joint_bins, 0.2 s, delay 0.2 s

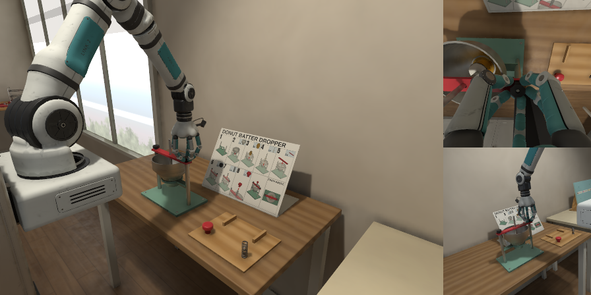R joints -15 29 111 0 40 157, 539 127 227, 0 0 -100, -80 -61 0, 30, tips 0 -24 145, 21 -8 146, 17 14 146, -6 22 145, -23 -3 146. Torso joints 786. Base. Camera -89 -682 609, 68 66 -32, 70 -72 -1

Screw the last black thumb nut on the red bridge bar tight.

128 124 128 128 132 128 84 128 122 129 134 127 129 131 137 129 121 133 129 123 124 129 128 128 128 128
